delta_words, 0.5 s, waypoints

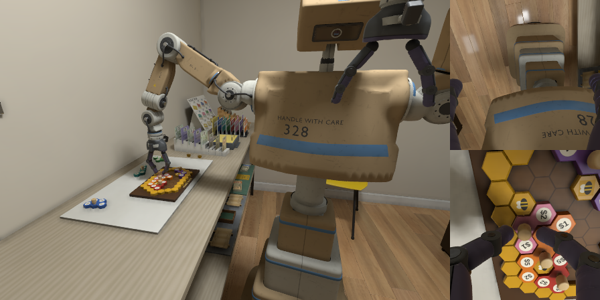R -287 399 884, 1 100 0, 95 -1 -33, 22, tips 0 -20 146, 0 19 146. L 292 43 425, 0 100 0, -94 0 35, 126, tips 0 75 146, 0 -74 147. Base. Camera 455, 0 33 95, 100 0 0

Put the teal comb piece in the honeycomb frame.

R left 30 up 21 away 26 cw 1 open 1t500499500i500500500 L right 1 tipaway 0
